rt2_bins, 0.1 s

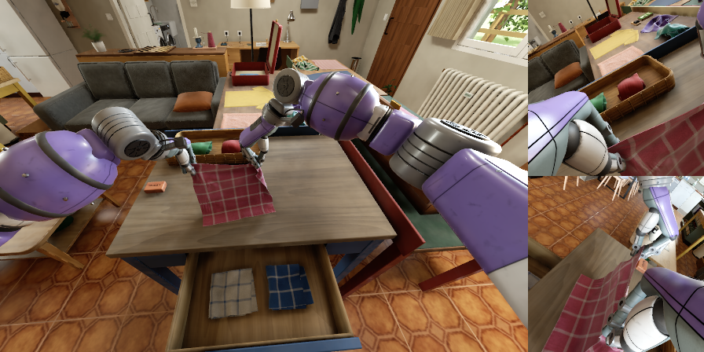R 559 -22 987, -1 -10 -99, 3 99 -10, 0, tips 14 42 124, 23 47 125, 3 51 128, -13 47 122. L 558 167 977, 2 -14 -99, -100 0 -3, 0, tips 12 -41 125, 19 -50 125, 4 -50 126, -13 -47 122. Base. Head -5 45. Camera 162 -7 1330, 70 -6 -71, -9 -100 0

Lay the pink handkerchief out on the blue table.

0 133 127 124 130 128 124 254 128 128 128 128 128 128 128 128 128 128 128 128 133 128 124 128 128 128 255 128 128 128 128 128 128 128 128 128 128 128 128 128 128 128 128 128
